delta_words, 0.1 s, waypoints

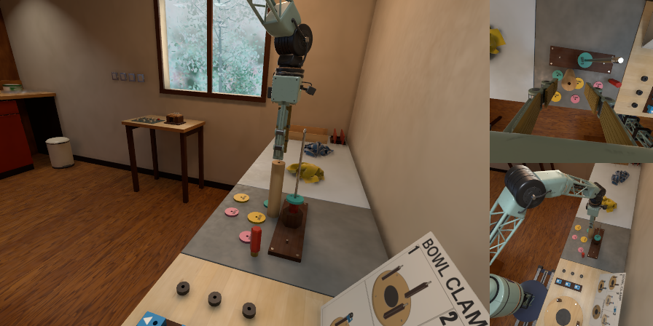R 138 243 785, 0 100 0, -30 -1 -95, 74. Base. Camera 516, 2 36 93, 100 -5 0

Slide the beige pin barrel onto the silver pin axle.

R right 1 down 5 away 5 tipleft 1 B499500500
